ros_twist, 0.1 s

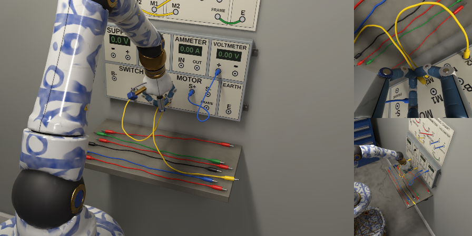R 620 6 982, 40 -1 -92, 82 45 35, 0, tips 0 -1 133, 9 6 132, -9 6 132. Base. Camera -290 -312 1456, 85 25 -47, 30 -95 5

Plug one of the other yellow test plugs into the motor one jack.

twist: {linear: {x: 0.052, y: -0.004, z: -0.005}, angular: {x: 0.00, y: 0.00, z: 0.00}}
gripper: {position: 0.000}
thumb: {thumb_x: 0.000, thumb_y: 0.000, thumb_z: 0.000}
index: {index_x: 0.008, index_y: 0.010, index_z: 0.010}
middle: {middle_x: -0.009, middle_y: 0.010, middle_z: 0.019}
cmd_vel: {linear: {x: 0.000, y: 0.000}, angular: {z: 0.00}}
